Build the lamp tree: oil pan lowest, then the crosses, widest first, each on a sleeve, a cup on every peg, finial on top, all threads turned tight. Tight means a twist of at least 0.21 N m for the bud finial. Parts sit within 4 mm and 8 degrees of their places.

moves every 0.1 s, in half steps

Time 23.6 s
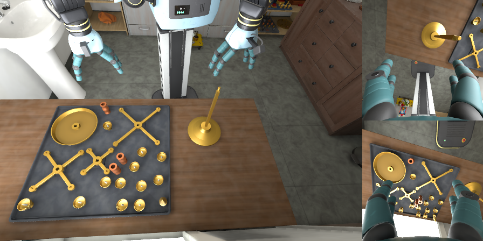C559 R434600360500600500595500531112t519434631i519566631m481566631r481434631e392557423 L545593364500600500405500470112t519566631i519434631m481434631r481566631e588551426

R502498504 L502498504
R502492504 L502494504
R502478504e502478498 L502480504e496482498
R500460502e502460498 L502462502e496464498
R500444502e502444498 L502444502e496448498
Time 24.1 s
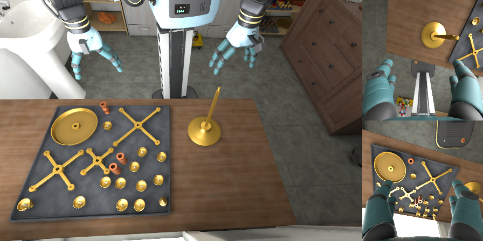C559 R435597360500600500595500531112t519434631i519566631m481566631r481434631e392554423 L545591364500600500405500470112t519566631i519434631m481434631r481566631e588548426

R502438504e502438498 L502438504e496442498
R502442504e502438498 L502442504e498444498
R502454504e500450498 L502454504e498452498
hold
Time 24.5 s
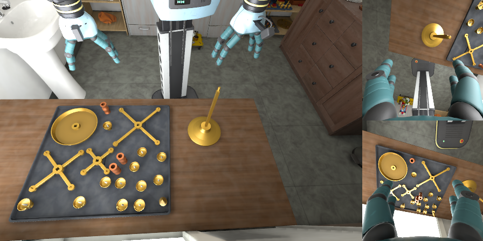C559 R434588360500600500595500531112t519434631i519566631m481566631r481434631e392545423 L545582365500600500405500470112t519566631i519434631m481434631r481566631e588539426

hold
hold
hold
hold
hold
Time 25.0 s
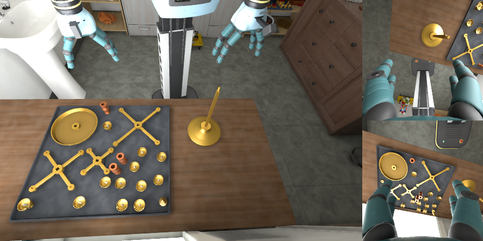C559 R434587360500600500595500531112t519434631i519566631m481566631r481434631e392544423 L545580364500600500405501470112t519566631i519434631m481434631r481566631e588538426

B501497498
B503490492
B505481484
B507472477
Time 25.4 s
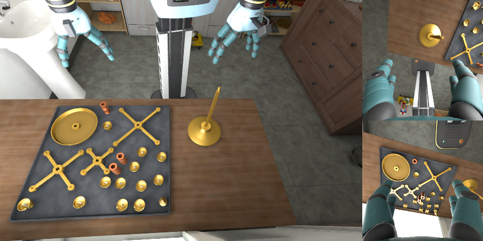C559 R429586360500600500596500528112t519434631i519566631m481566631r481434631e387544423 L539580362500600500404500472112t519566631i519434631m481434631r481566631e583538422

B509464471
B510457466
B511451461
B513447457
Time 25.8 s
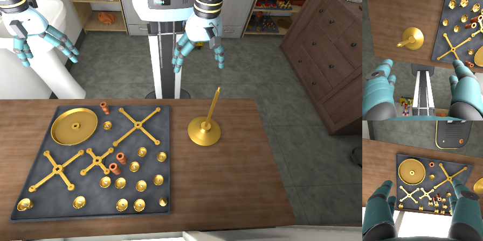C559 R399587358500600500598500518112t519434631i519566631m481566631r481434631e365544426 L509580349500600500402500482112t519566631i519434631m481434631r481566631e560538405

B513444455
B513442454
B513442454
B513443454
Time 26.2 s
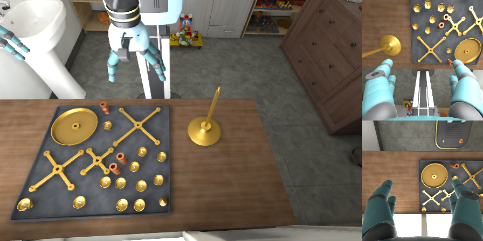C559 R360587361500600500600500504112t519434631i519566631m481566631r481434631e336544433 L467580337501600500400501496112t519566631i519434631m481434631r481566631e526538385

B513446457
B512451461
B510457465
B509464470
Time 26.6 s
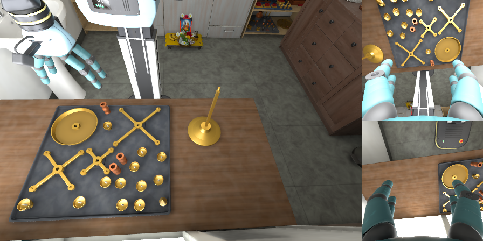C559 R326587369501600500600499492112t519434631i519566631m481566631r481434631e311544443 L429580331501600500400501508112t519566631i519434631m481434631r481566631e494538372

B507471477
B505480484
B503489491
hold
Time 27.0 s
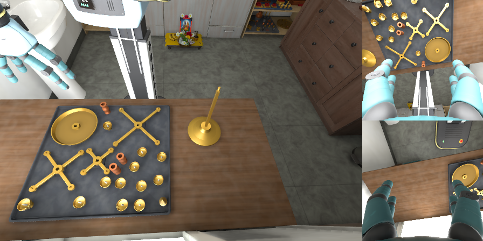C559 R311587374501600500599499487112t519434631i519566631m481566631r481434631e301543448 L413580330501600500401501514112t519566631i519434631m481434631r481566631e480538367

hold
hold
hold
hold
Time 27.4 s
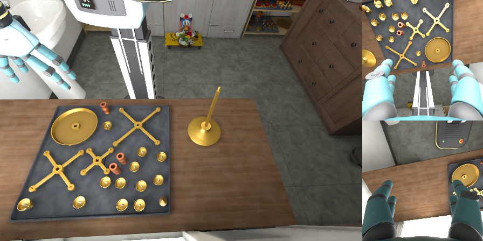C559 R313586373500600500599500487112t519434631i519566631m481566631r481434631e301544448 L414580330500600500401500513112t519566631i519434631m481434631r481566631e480538367

hold
hold
hold
R513514506t500504500i500496500m500496500r500504500 L503516504t500495500i500505500m500505500r500495500
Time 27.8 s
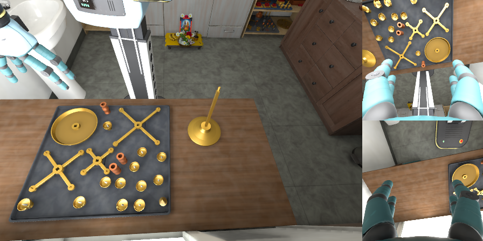C559 R312587373500600500599500487112t519434631i519566631m481566631r481434631e301544448 L413580330501600500401501513112t519566631i519434631m481434631r481566631e480538367

R519534510500502500500t500512500i500488500m500488500r500512500 L498536504t500488500i500512500m500512500r500488500
R531564514500506498500t500512500 L493564505500502502500t500488500i500512500m500512500r500488500
R540588515498510496500t500511500i500489500m500489500r500511500 L491588505502506504500t500489500i500511500m500511500r500489500
R553606514499516492500t500511500i500489500m500489500r500511500 L491616507501514510500t500489500i500511500m500511500r500489500
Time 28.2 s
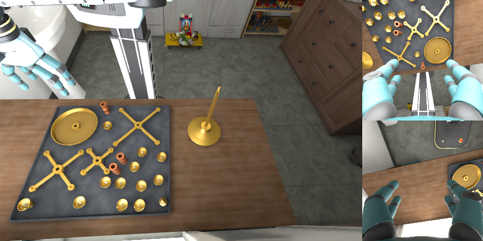C559 R316595375501600500599499484090t519447631i519554632m481554632r481446632e299550449 L412589331500600500401500515090t519553631i519446631m481446631r481554631e480541366

R559612511497522490500t500511500i500489500m500489500r500511500e492632497 L491638507502518514500t500489500i500511500m500511500r500489500e518544486
R558602505497522490500t500511500i500490500m500490500r500510500e498604498 L489652509504522519500t500489500i500511500m500511500r500489500e522578483
R553590498497522492500t500511500i500490500m500490500r500510500e502578496 L491658509504524521500t500489500i500511500m500511500r500489500e522588485
R554584486495524491500t500511500i500489500m500489500r500511500e508574485 L491662511506526521500t500489500i500511500m500511500r500489500
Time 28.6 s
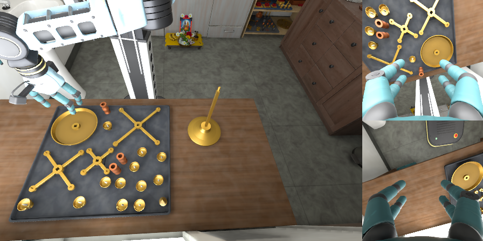C559 R324612375506600499596494473064t519461632i519542632m481542632r481458632e298568449 L410612331492600503404492525063t519539631i519459631m481459631r481541631e484552363

R564586471495526489500t500512500i500489500m500489500r500511500e516596468 L493664511506526521500t500488500i500511500m500511500r500489500
R579590449495528487500t500511499i500489499m500489499r500511499 L493664509506526521500t500489500i500512500m500512500r500488500
R597592429494530487500t500506499i500489499m500489499r500511499 L493660507506524521500t500494500i500510500m500510500r500490500
R616592425492534487500t500503500i500494500m500494500r500506500 L493648507504520517500t500497500i500506500m500506500r500494500
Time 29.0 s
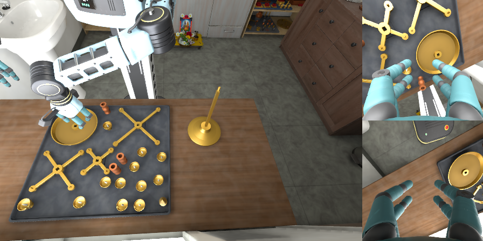C559 R333625370511599496591488460041t519474631i519530631m481530631r481469631e302585442 L408635333483598508409482537040t519526631i519471632m481471632r481529632e485567362

R629592433490536487500i500495500m500495500r500505500 L495628505503516512500t500496499i500505499m500505499r500496499
R637596454489536489500t500507499i500491498m500491498r500509498 L497602506501510508500t500499499i500502499m500502499
R636598472489536489500t500501500i500499500m500499500r500501500 L500576504499506506500
R624598487489530489500i500501500m500501500r500499500 L502546504t500501500
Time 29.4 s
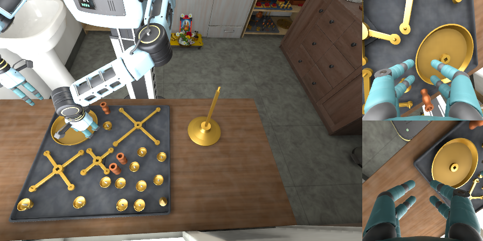C559 R356642359516598488579480442027t519479631i519522630m481522630r481478630e312601433 L407656334478597512414475544032t519524631i519476631m481476631r481524631e482578364

R605594497491524491500
R576582503
R550566504
R528544505
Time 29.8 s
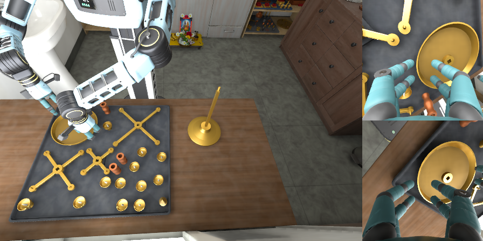C559 R370656358519597483572475435032t519476631i519524631m481524631r481476631e319610432 L407659334477597512414474545032t519524631i519476631m481476631r481524631e482580364

R512522503498502500500
hold
hold
hold
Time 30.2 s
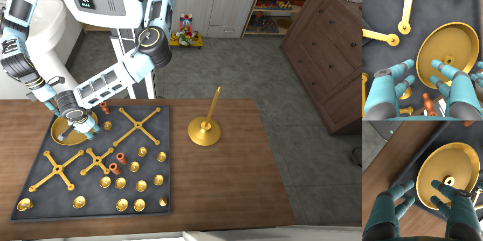C559 R371659359519597483571474435032t519476631i519524631m481524631r481476631e320611433 L407659334477597512414474545032t519524631i519476631m481476631r481524631e482580364

hold
hold
hold
R502498502 L504498502
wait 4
R502514502t500505500i500496500m500496500r500504500 L500514502t500496500i500504500m500504500r500496500
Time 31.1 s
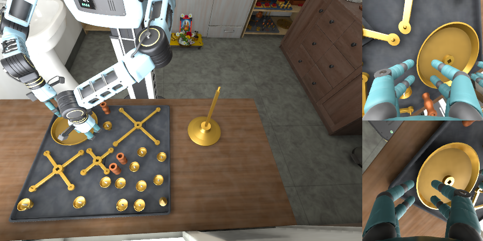C559 R371659359519597482571474435032t519476631i519524631m481524631r481476631e320611433 L407659334477597512414474545032t519524631i519476631m481476631r481524631e482580364

R502528502 L500530502
R502536502t500505500i500496500m500496500r500504500 L498538502t500496500i500504500m500504500r500496500
R502534500t500505500i500496500m500496500r500504500 L500534502t500496500i500504500m500504500r500496500
R502528500t500505500i500496500m500496500r500504500 L500526502500500500500t500496500i500504500m500504500r500496500
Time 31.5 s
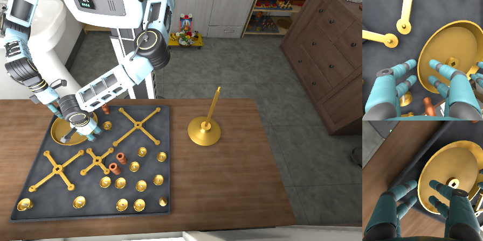C559 R371664359519597483571474435022t519482631i519520631m481520631r481480631e321612434 L407664334477597512414474545023t519519631i519480631m481480631r481520631e480582365

R502520502t500505500i500496500m500496500r500504500 L502518502t500496500i500504500m500504500r500496500
R499512506t500505500i500496500m500496500r500504500 L504510500t500496500i500504500m500504500r500496500
R497504508t500505500i500496500m500496500r500504500 L508504499t500496500i500504500m500504500r500496500
Rt500505500i500496500m500496500r500504500 Lt500496500i500504500m500504500r500496500
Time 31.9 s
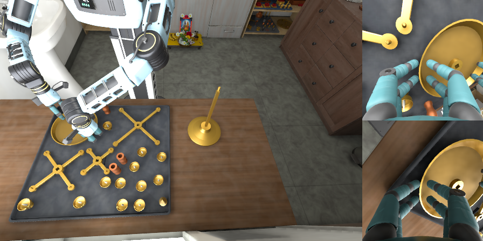C559 R371667359519597482571474435010t519489631i519515631m481515631r481485631e321612434 L407666334477597512414474545013t519514631i519485631m481485631r481515631e479584366

Rt500505500i500496501m500496501r500504501 Lt500496500i500504500m500504500r500496500
Rt500505500i500496501m500496501r500504501 Lt500496500i500504500m500504500r500496500
Rt500504500i500495500m500495500r500504500 Lt500496500i500504500m500504500r500496500
Rt500501500i500494500m500494500r500505500 Lt500496500i500504500m500504500r500496500
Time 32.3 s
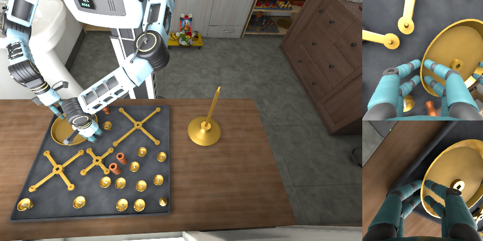C559 R371667359519597482571474435001t519494632i519511631m481511631r481489631e321612435 L407667333477597512414474545003t519509631i519490631m481490631r481510631e480584366

Ri500494500m500494500r500506500 Lt500496500i500504500m500504500r500496500
Ri500499500m500499500r500505500 Lt500500501i500504500m500504500r500496500
R500500502t500513494i500483491m500483491r500515492 Lt500495498i500507497m500507497r500494497
Rt500524486i500468478m500469478r500530479 Lt500484491i500523487m500523487r500477487
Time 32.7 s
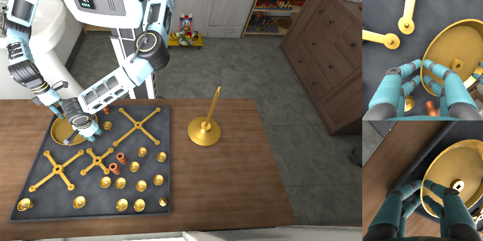C559 R371667359519597482571474435000t519494631i519509632m481508632r481493631e321612435 L408666333477597512414474545000t519508631i519492631m481492631r481508631e480584366

Rt500530478i500459465m500460465r500538466 Lt500474483i500535473m500535473r500465473
Rt500528480i500460466m500461467r500537468 Lt500472480i500538468m500538468r500462468
Lr500463469
Lt500474482i500537469
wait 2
R502498502500500500500e489488491
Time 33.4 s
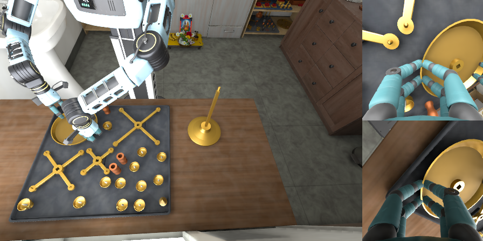C559 R371667359519597482572474435000t519496630i519507631m481507631r481495630e321612435 L407667333477597512414474545000t518505630i519494630m481494630r481506630e479584366

Re471464476
Re456442462
Re453428456
Re457424453
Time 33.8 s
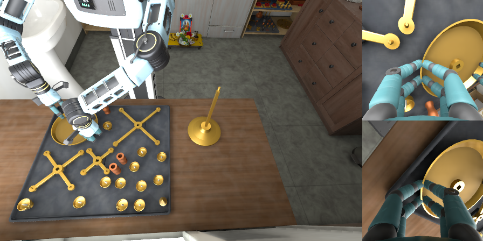C559 R371667359519597482572474435000t519496630i519507631m481506631r481495630e315605430 L407667333477597512414474545000t518505630i519494630m481494630r481506630e480584366

Re463424453 L502498502
Re471426454
Re477428455
Re483430456
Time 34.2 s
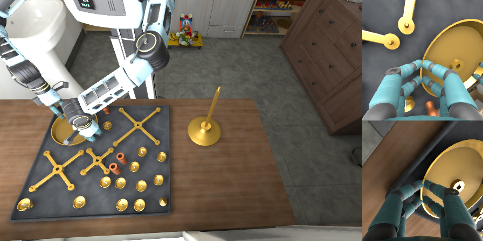C559 R371667359519597482572474435000t519496630i519507631m481506631r481495630e310593423 L407667333477597512414474545000t518505630i519494630m481494630r481506630e480584366

Re489432456
Re493430455
Re499438458
R498496502
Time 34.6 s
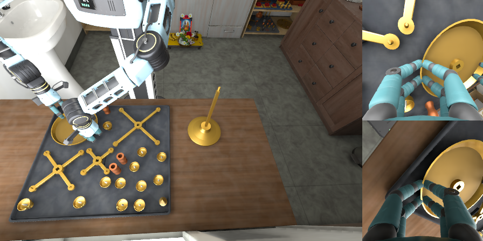C559 R371667359519596482572474435000t519496630i519507631m481506631r481495630e309583416 L407667333477597512414474545000t518505630i519494630m481494630r481506630e480584366

hold
hold
hold
hold
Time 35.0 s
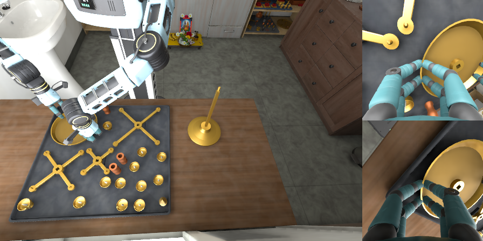C559 R371667359519597482572474435000t519496630i519507631m481507631r481495630e309580415 L407667333477597512414474544000t518505630i519494630m481494630r481506630e480584366

L504496500
R502492502 L504492500
R502486502 L504484500
R502472502 L504472502
R502460502 L504458502
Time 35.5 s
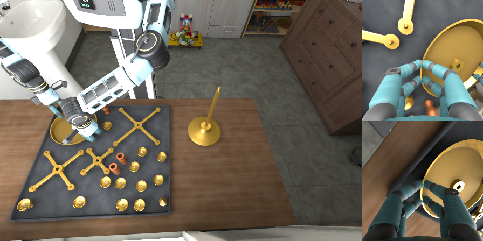C559 R371665359519597482572474435000t519496630i519507631m481506631r481495630e308579415 L407665333477597512414474545000t518505630i519494630m481494630r481506630e480583365

R502446502 L506446503
R502434500500498500500 L508432503500498500500
R505418495500492500500e492464501 L513418506500492500500
R506404485500484500500 L523404507500484500500
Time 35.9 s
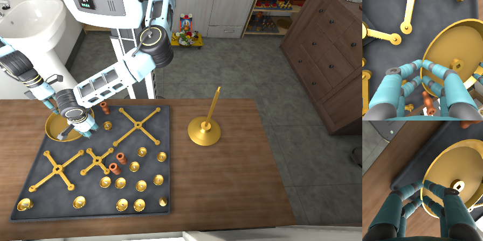C559 R371656359520596482573474436000t519496630i519507631m481506631r481495630e307576416 L408655333477597511414474543000t518505630i519494630m481494630r481506630e484578364

R511390473500474500500 L537390515500472500500
R518380464502464500500 L548380518500462500500
R530372453502454502500 L560372521502454500500e588424507
R539366442500448500500 L570368521502450500500
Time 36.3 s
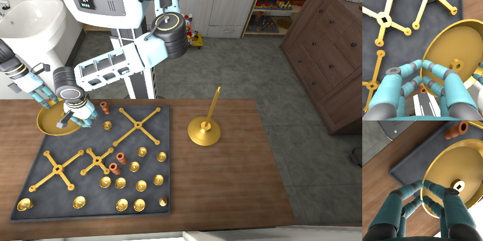C559 R373638354522597486583474450000t519496630i519507631m481507631r481495630e307569414 L414637335475597506407474527000t518505630i519494630m481494630r481506630e496567364

R548362435500446500500 L576362521502446500500
R557360432500444500500 L576360521502444500500
R561358431500444500500 L574360523502444500500
R565360431500446500500e579448417 L570362523502446500500
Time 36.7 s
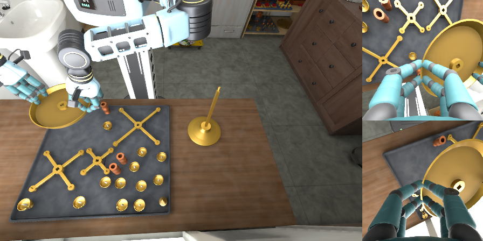C559 R381616343525597494594474477000t519496630i519507631m481507631r481495630e315563402 L425616338474596499404474498000t518505630i519494630m481494630r481506630e511556368

R562370437500450500500 L562372520502450500500t500475483i500538468r500464470
R559382445498456500500 L554382517502456500500
R552400456498468500500 L547398512500466500500e533458530
R544416469498478500500 L539414507500478500500e523462525
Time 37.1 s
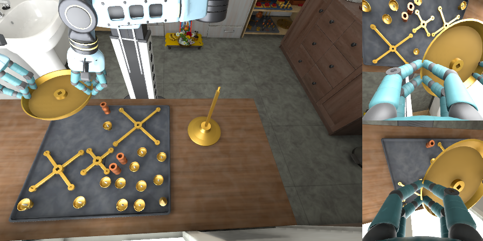C559 R390597333526597501597474502000t519496630i519507631m481507631r481495630e327555391 L435597340474596492407473473000t518505630i519494630m481494630r481506630e519548374

R533434480 L530432502500488500500e512474516
R524450489 L522448501
R513466494t499527481m501461467 L512466499
R506482499500500500500
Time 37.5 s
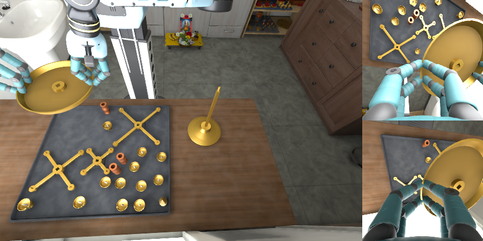C559 R395588330526597502596474508000t519496630i519507631m481507631r481495630e334551388 L439588340475596491409473468000t518505630i519494630m481494630r481506630e522545377

L502492502
hold
hold
hold
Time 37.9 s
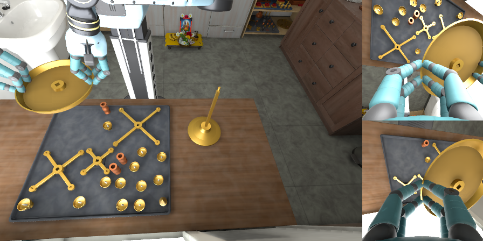C559 R395587330526597502596474508000t519496630i519507631m481507631r481495630e334551387 L439587339475596491409473468000t518505630i519494630m481494630r481506630e522544377

B501502506
B503505517
L504498502500500500500 B505509530
B507513541
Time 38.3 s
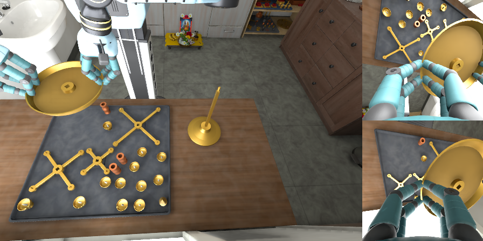C559 R405587326526596504595474514000t519496630i519507631m481507631r481495630e340551381 L449587339476596490411474462000t518505630i519494630m481494630r481506630e528544380

B509516551
B510518560
B511520567
B512522572
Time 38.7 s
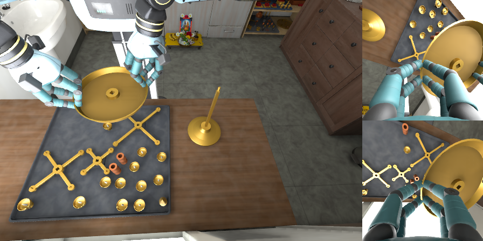C559 R439587319525597509591474532000t519496630i519507631m481507631r481495630e362551362 L479587339478596485420474446000t518505630i519494630m481494630r481506630e547544394

B512524575
B512524576
B512523575
B512522572
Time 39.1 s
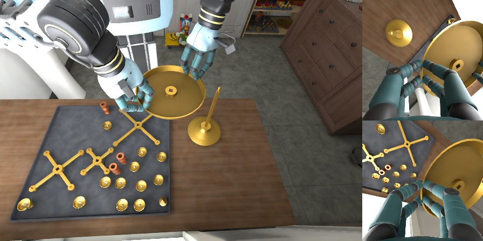C559 R480587319522597514581474552000t519496630i519507631m481507631r481495630e395551343 L515587348482596481435473429000t518505630i519494630m481494630r481506630e568544417

B511521567
B510519561
B508516552
B507513542
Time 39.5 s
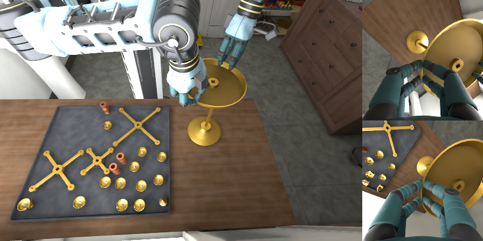C559 R511587326519597518571474566000t519496630i519507631m481507631r481495630e425551334 L540587360485596478449473419000t518505630i519494630m481494630r481506630e581544439

B505509531
B503505519
hold
hold
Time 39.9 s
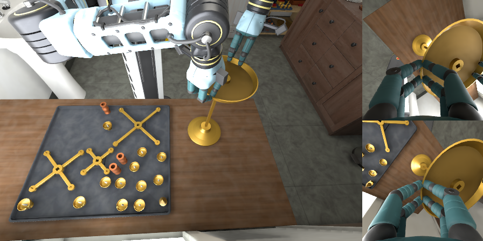C559 R519587329518597519568474569000t519496630i519507631m481507631r481495630e435551332 L546587364486596477453473416000t518505630i519494630m481494630r481506630e584544446

hold
hold
hold
hold
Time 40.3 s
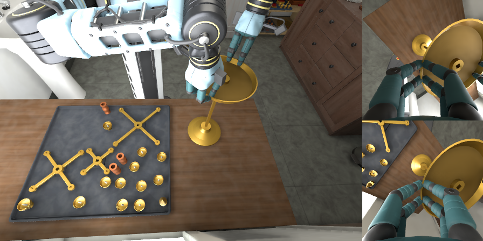C559 R518587328518597519568474569000t519496630i519507631m481507631r481495630e435551332 L546587364487596477452473416000t518505630i519494630m481494630r481506630e584544446

hold
hold
R494504503 L494502501t500475484i500538467
R490512503 L492508501
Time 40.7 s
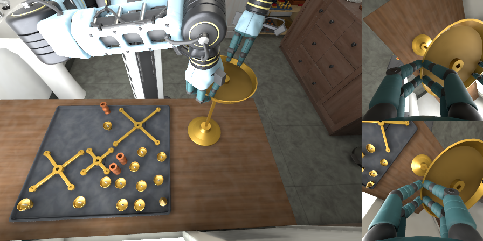C559 R518587328518597519568474569000t519496630i519507631m481506631r481495630e434551332 L545587364487596477452473416000t518505630i519494630m481494630r481506630e584544446

R489516505500502500500 L492512499
R490518503 L492514499
R492516503500502498500 L492512499
R494512503 L494510501498502500500
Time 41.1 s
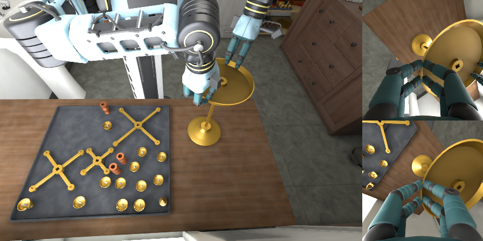C559 R517590328519596519568474568000t519496630i519507631m481506631r481495630e432553331 L544590364487596477452474416000t518505630i519494630m481494630r481506630e584545446

hold
hold
R498500504
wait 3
R498500502 L498500502
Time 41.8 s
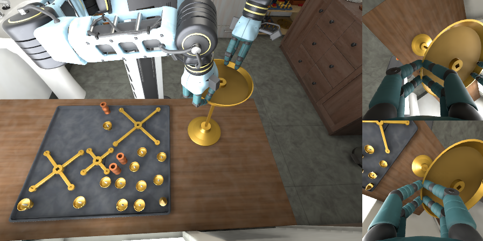C559 R516591328519596519568473568000t519496630i519507631m481506631r481495630e432553331 L544590364487596477451473417000t518505630i519494630m481494630r481506630e584546446

R498502502498502502500 L498504500498500500500
R500506502496502502500 L498510500
R500508502 L498512500
R500510502 L498512502498500502500
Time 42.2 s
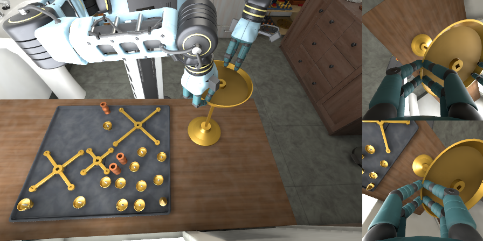C559 R516592328519597517569475568000t519496630i519507631m481506631r481495630e432554331 L544592363487596476451473417000t518505630i519494630m481494630r481506630e584546446

R498512504 L498512502
R498512504 L498512502
R498512504 L498512502
R500514502 L498512502
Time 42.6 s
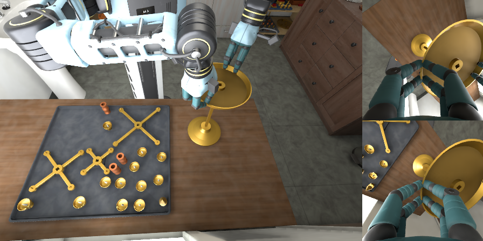C559 R516594328519597517569475568000t519496630i519507631m481506631r481495630e431555331 L544594363486596476452472417000t518505630i519494630m481494630r481506630e585547446

R500514502 L498512502
R500514502t499527482i501461466m501461467r501537468 L498512502
R498512504 L498512502
R498512504 L498512502
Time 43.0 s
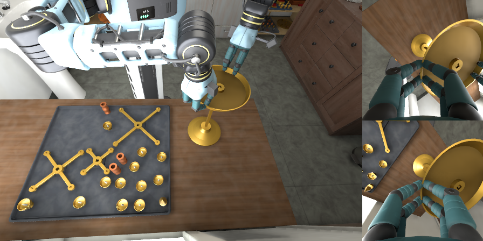C559 R517597328519597517569475568000t518496631i519507631m481506631r481495630e431556331 L545597363486596476452472417000t518505630i519494630m481494630r481506630e585548446

R498514504 L498512502
R500514502 L498512502
L498510502
hold
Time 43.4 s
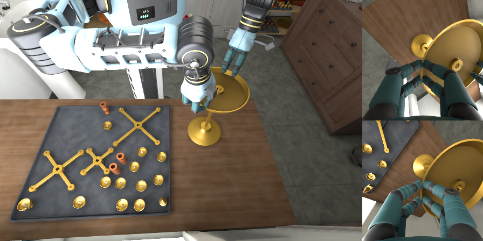C559 R517599328519597517569475568000t518496631i519507631m481506631r481495630e431557331 L545599363486596476452472417000t518505630i519494630m481494630r481506630e585549446

hold
hold
hold
R498510504 L498508502t501476484m500538467
R498524504 L498522502
